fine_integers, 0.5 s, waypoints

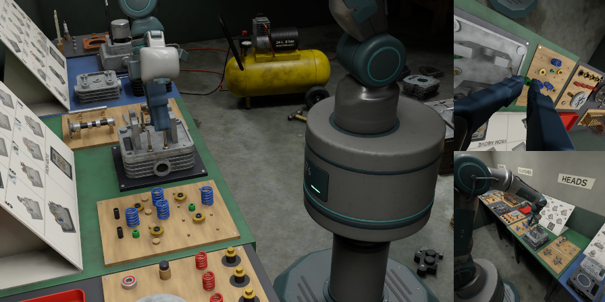R 549 92 126, -2 34 -94, -7 94 34, 11. Base. Camera 668 1071 635, -22 -83 -51, -96 27 -4
54865,9198,12648,1196,-30846,-5455,1108,0,0,0

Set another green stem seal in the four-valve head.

55034,7047,12093,1162,-30820,-5423,636,3,-9,-2
